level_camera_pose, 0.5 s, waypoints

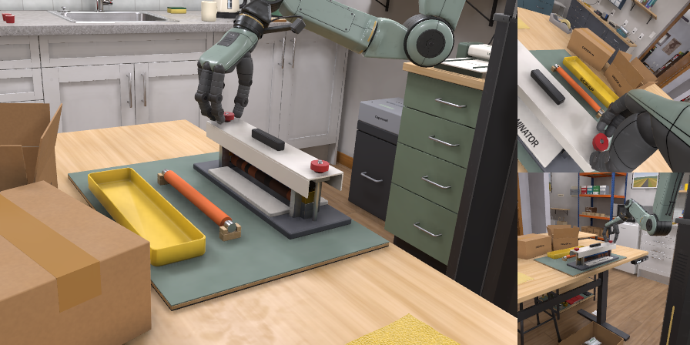R -48 290 1090, 1 100 0, -71 0 -71, 36, tips 19 28 149, 31 84 150, 8 83 149, -14 50 73. Base. Camera 421, 2 36 93, 100 -5 0
R488573523501600500429500429036t500500500i500500500m500500500r500500500 B500500500

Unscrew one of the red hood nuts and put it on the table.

R488573522500600500401500486037m500501500r500499506
